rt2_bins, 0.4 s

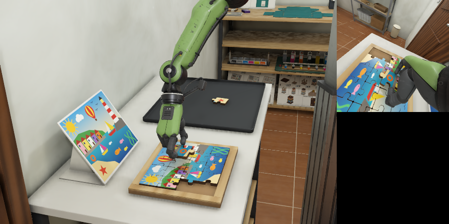R 98 -658 58, -7 20 -98, 85 -49 -17, 27, tips 16 18 107, 16 77 108, 7 45 63, -11 43 56. Base. Camera 1089 -793 623, -91 10 -40, 12 99 -3

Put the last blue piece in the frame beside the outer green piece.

0 127 128 128 128 128 128 222 128 128 128 128 128 128 128 128 128 128 128 128 128 128 154
